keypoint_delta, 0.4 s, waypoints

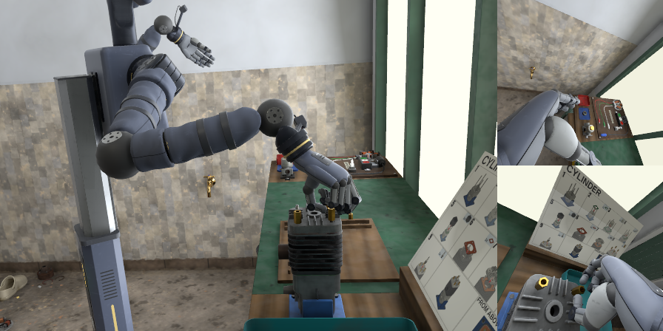R 141 328 807, -1 100 -1, 91 0 -41, 10, tips 18 29 107, 18 64 108, 6 44 73, -10 41 63, -22 40 57. L -158 21 1869, 82 54 -17, 1 -32 -95, 96, tips 15 12 123, 21 -106 124, 4 -106 125, -13 -107 122, -28 -104 102. Base. Camera 576, -2 26 97, 100 7 0

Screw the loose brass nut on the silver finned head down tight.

R503500499499500480501500525t499500500i500500500m500500500r500500502l501500502 L501500500 B500500500
